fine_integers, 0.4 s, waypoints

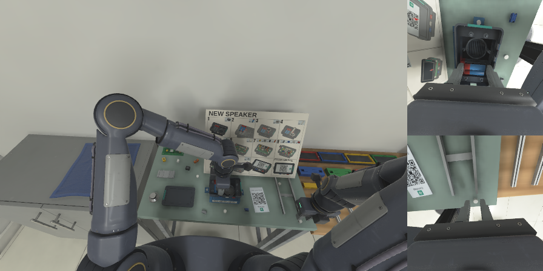R 268 -352 41, 0 0 -100, 0 -100 0, 23. L 364 -44 55, 0 0 -100, -100 -1 0, 53. Base. Camera 52 4 695, 68 5 -73, 7 -100 0
26818,-35249,4087,-31404,10,9,2284,36417,-4402,5469,-22279,22147,65,5282,0,0,0

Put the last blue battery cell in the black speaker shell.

26815,-35252,4088,-31412,10,11,2284,36387,-4395,6012,-22234,22100,-6,1981,3,3,1
